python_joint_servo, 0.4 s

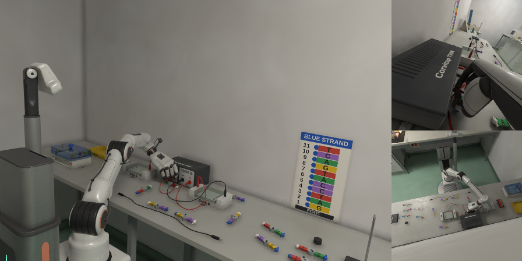R joints -29 55 47 -81 112 99, 777 190 33, 32 -13 -94, -11 -99 10, 0, tips 20 54 154, 26 78 158, 10 64 89, -14 61 79, -31 59 72. Torso joints 318. Base. Camera -588 -926 720, 80 56 -21, 59 -81 7
arm.servo_j([-0.515, 0.952, 0.819, -1.417, 1.958, 1.725])
arm.gripper.move(0.000)
arm.move_thumb(0.020, 0.054, 0.154)
arm.move_index(0.026, 0.078, 0.158)
arm.move_middle(0.010, 0.064, 0.089)
arm.move_ring(-0.014, 0.061, 0.079)
arm.move_little(-0.031, 0.059, 0.072)
torso.move(0.318)
base.move(0.000, 0.000, 0.000)

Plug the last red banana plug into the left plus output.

arm.servo_j([-0.504, 1.034, 0.675, -1.458, 2.030, 1.656])
arm.move_thumb(0.029, 0.084, 0.136)
arm.move_index(0.033, 0.048, 0.136)
arm.move_ring(-0.014, 0.060, 0.080)
arm.move_little(-0.030, 0.059, 0.073)
